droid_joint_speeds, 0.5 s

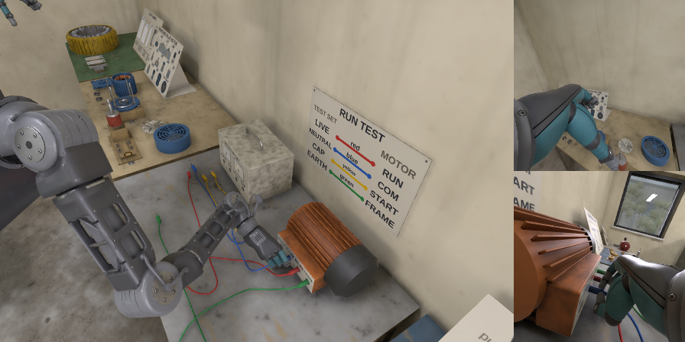R joints -25 30 12 99 -25 -103 135, 223 -638 36, 1 -51 -86, -69 -62 37, 0, tips 16 37 105, 19 59 108, 7 45 63, -10 43 55. L joints 53 47 -5 104 67 -90 33, 572 318 560, 20 -47 -86, -98 -2 -22, 96, tips 15 12 123, 21 -106 124, 4 -106 125, -13 -107 122. Torso joints 449. Base. Camera -310 -702 840, 73 20 -65, 26 -96 0

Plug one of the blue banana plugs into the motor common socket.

[-0.07, -0.01, -0.01, 0.05, 0.01, -0.03, 0.04, 1.00, -0.001, -0.007, 0.005, -0.001, 0.005, 0.004, 0.000, 0.000, 0.000, 0.000, 0.000, 0.000, -0.01, 0.01, 0.01, 0.01, 0.01, -0.01, 0.00, 0.00, 0.000, 0.000, 0.000, 0.000, 0.000, 0.000, 0.000, 0.000, 0.000, 0.000, 0.000, 0.000, 0.000, 0.000, 0.000, 0.002]
